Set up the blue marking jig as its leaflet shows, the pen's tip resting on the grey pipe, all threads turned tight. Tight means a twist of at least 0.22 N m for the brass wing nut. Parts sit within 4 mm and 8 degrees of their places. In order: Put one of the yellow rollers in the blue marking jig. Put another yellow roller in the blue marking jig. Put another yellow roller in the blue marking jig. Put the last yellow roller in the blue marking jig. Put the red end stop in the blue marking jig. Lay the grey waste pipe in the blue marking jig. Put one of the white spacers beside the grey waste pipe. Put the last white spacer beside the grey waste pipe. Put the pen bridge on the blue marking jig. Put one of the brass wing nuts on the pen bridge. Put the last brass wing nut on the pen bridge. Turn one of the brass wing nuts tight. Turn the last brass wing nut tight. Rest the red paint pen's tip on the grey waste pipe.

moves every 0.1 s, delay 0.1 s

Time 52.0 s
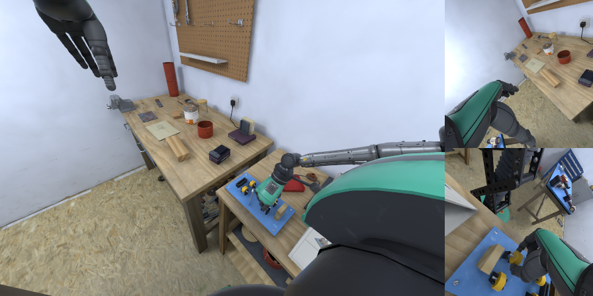C539 R546638330508597521425520437015t515526624i515566625m507545563r490542556l478542551e610537296 L441521335500600499550500413096t515512623i521394624m504394625r487393622l472396602e409520258 E470538

R500504500
hold
hold
hold
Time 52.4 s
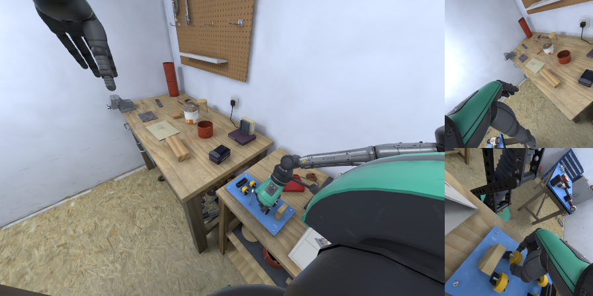C539 R546640330508597521425520437015t515526624i515566625m507545563r490542556l478542551e610537296 L441521335500600499550500413096t515512623i521394624m504394625r487393622l472396602e409520258 E470538

R500506500
R500512500
R500511499
R501507500t502513497i502487496r500501500
Rt501504499i501495499
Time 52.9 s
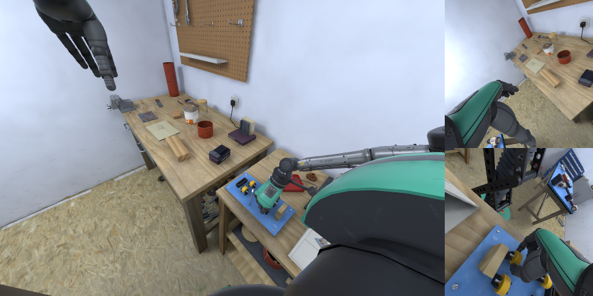C539 R546644329509597521425520437015t515526624i515566625m507545563r490542556l478542551e609539297 L441521335500600499550500413096t515512623i521394624m504394625r487393622l472396602e409520258 E470538

Rt500499500i500501500r500499500
Rt500499500i500501500r500499500
R500500500t500498500i500502500
Rt500498500i500502500
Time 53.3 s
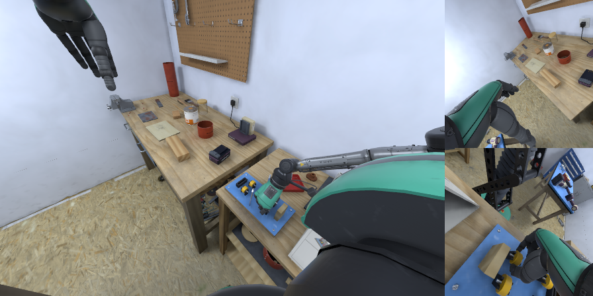C539 R546644330508597521425520437018t515524624i515568626m507545563r490542556l478542551e609539298 L441521335500600499550500413096t515512623i521394624m504394625r487393622l472396602e409520258 E470538

Rt500497500i500503500
Rt500498500i500503500m500500501r500500501l500500501
Rt500499500m500499505r500500503l500498504
Rm500498507r500499503l500499503
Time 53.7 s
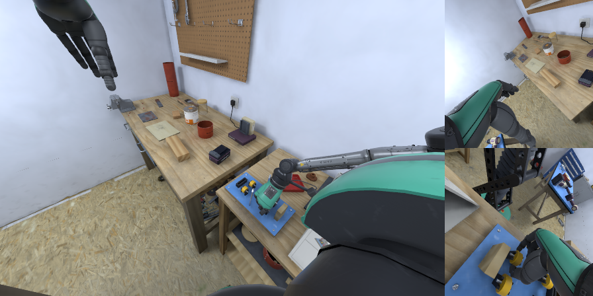C539 R546644330508597521425520437022t515522624i515572626m507545565r490542557l478541552e609539298 L441521335500600499550500413096t515512623i521394624m504394625r487393622l472396602e409520258 E470538

Rm500498508r500499507l501498505
Rm499500506r500499505l501500503
Rr500500504l500501503
Rm500500502r500500502l500500502
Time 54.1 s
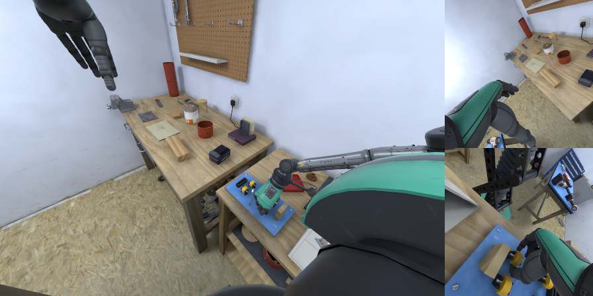C539 R546644330508597521425520437022t515521624i515572626m506544573r490540564l478541557e609539298 L441521335500600499550500413096t515512623i521394624m504394625r487393622l472396602e409520258 E470538

Rr500500502
R500498500m500500501
R500490500r500500501l501500501
R500483500l501500501
R500486500
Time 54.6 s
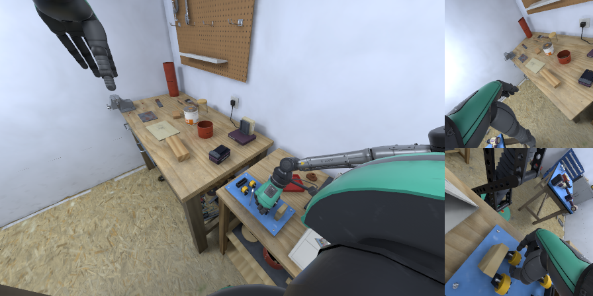C539 R546641330508597521425520437021t515521624i515572626m506543574r490540566l479540559e609538296 L441521335500600499550500413096t515512623i521394624m504394625r487393622l472396602e409520258 E470538

Rl500499501
hold
hold
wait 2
Rt500496501i500505501m500500504
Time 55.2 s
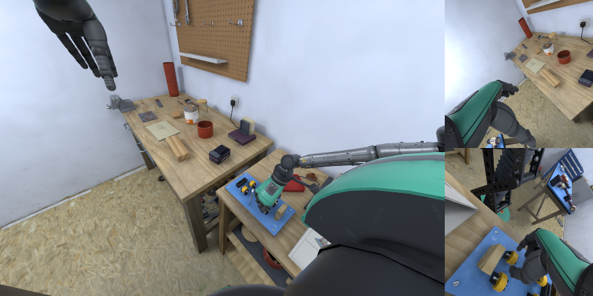C539 R546639330508597521425520437021t515521624i515572626m506543574r490540566l478539560e610537296 L441521335500600499550500413096t515512623i521394624m504394625r487393622l472396602e409520258 E470538

Rt500486502i502514502m499504521
Rt500475501i505526500m498525542
Rt500472498i506525498m499549545
Rt500480497i506518497m501557528
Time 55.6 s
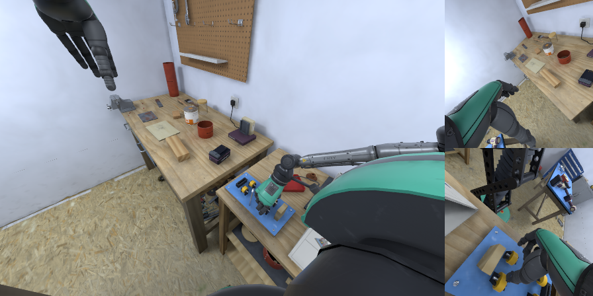C539 R546639330508597521425520437057t515502626i519593627m505556608r490540566l478539560e610537296 L441521335500600499550500413096t515512623i521394624m504394625r487393622l472396602e409520258 E470538

Rm502535508
Rm502518499
hold
R500497500t500502501i500497501m500497500
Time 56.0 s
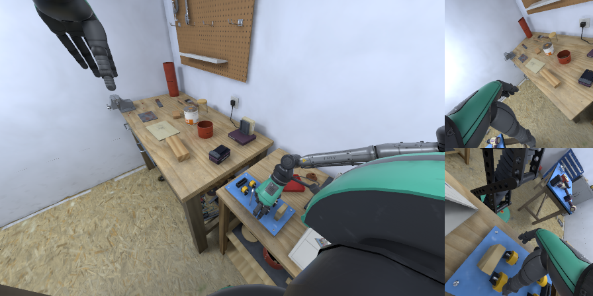C539 R546639330508597521425520437096t515488623i523605624m507605625r490540566l478539560e610537296 L441521335500600499550500413096t515512623i521394624m504394625r487393622l472396602e409520258 E470538

R502484500t500508501i500492501m500489500
R504470501500501500500t500513501i500488501m500488500
R510460501501504501500t500513501i500489500m500488500
R518457503501507501500i500490499m500488500e512473472
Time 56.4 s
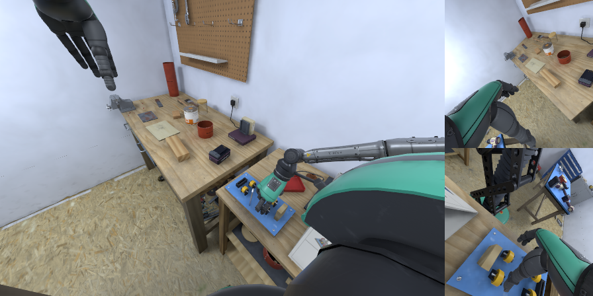C539 R548629330508597521424520439078t515499626i523593626m506592625r490540566l478539560e612530291 L441521335500600499550500413096t515512623i521394624m504394625r487393622l472396602e409520258 E470538

R528461505501510501500t500504499i500490500m500488500
R536469506501513502500t500503498i500489500m500488500
R543479507502516502500t500508499i500488500m500488500
R547488508502517502500t500510500i500488500m500488500
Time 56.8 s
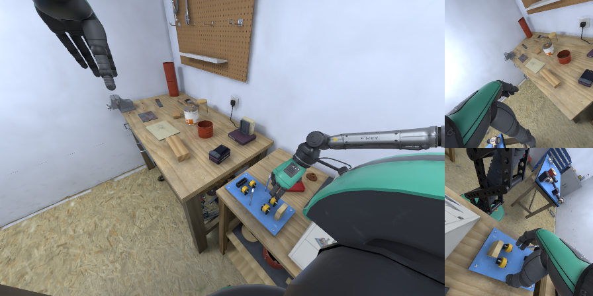C539 R562615333510597522414519454056t515507624i523579626m506576625r490540566l478539560e616519278 L441520335500600499550500413096t515512623i521394624m504394625r487393622l472396602e409519258 E470538

R547495509502517502500t500511500i500488500m500488500
R547499508503517502500t500511500i500488500m500495500
R547501507503517502500t500511500i500494500m500495500e503498480
R547501506503516502500t500511500i500495500m500497500e503501482
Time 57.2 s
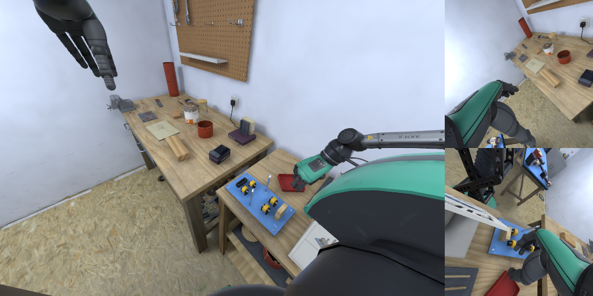C539 R582614336512597523404518477030t515520625i523565626m506566625r490540566l478539560e617515268 L441521335500600499550500413096t515512623i521394624m504394625r487393622l472396602e409520258 E470538

R547501504502516502500i500499500m500499500e503502483
R547501503502517502500t500504499i500495499m500496499l500500499e502501485
R546501502503517502500t500502500i500499500m500499500e502503485
R546502501503517501500t500502500i500499500m500499500e502505486
